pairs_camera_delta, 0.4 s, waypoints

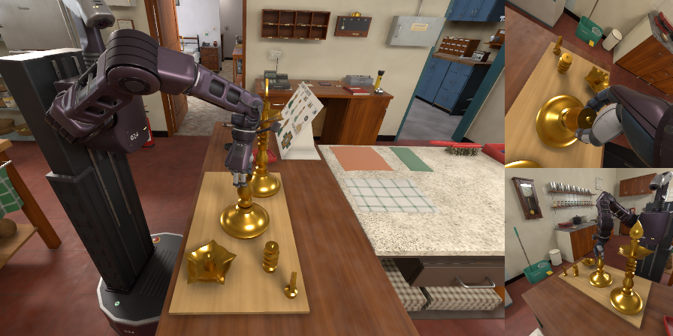R -19 28 669, 9 62 78, -35 75 -56, 30, tips 13 18 104, 19 59 105, 4 62 105, -9 36 47, -18 35 43. Base. Camera 1395, 3 -83 -55

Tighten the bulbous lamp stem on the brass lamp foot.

position x=+0 y=+1 z=+0 rotation rx=+1.2 ry=-17.2 rz=-11.0 grip=+14 thumb thumb_x=+0 thumb_y=-9 thumb_z=-1 index index_x=+1 index_y=+9 index_z=+0 middle middle_x=+0 middle_y=+7 middle_z=+0 ring ring_x=+0 ring_y=+0 ring_z=+1 little little_x=+1 little_y=-1 little_z=+1 | base forward=+0 left=+0 turn_left=+0.0
